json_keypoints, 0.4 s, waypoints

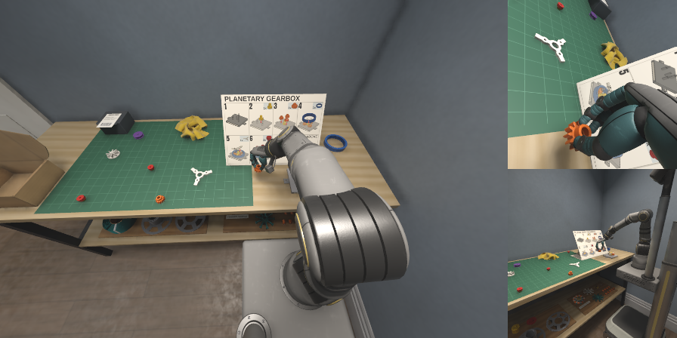R 417 122 112, 0 0 -100, 72 70 0, 13, tips 13 25 104, 21 50 106, 5 51 106. Base. Camera 14 154 616, 61 -2 -79, -4 -100 0
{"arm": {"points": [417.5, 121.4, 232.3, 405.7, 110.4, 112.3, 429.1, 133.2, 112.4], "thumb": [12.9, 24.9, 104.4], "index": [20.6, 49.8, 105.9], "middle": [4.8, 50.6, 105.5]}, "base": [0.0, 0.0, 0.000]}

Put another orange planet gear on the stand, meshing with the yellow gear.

{"arm": {"points": [417.6, 121.4, 232.3, 410.4, 114.6, 112.3, 424.7, 128.6, 112.3], "thumb": [13.7, 31.2, 103.1], "index": [20.0, 45.8, 104.4], "middle": [5.2, 48.4, 104.4]}, "base": [0.4, -44.9, 0.000]}
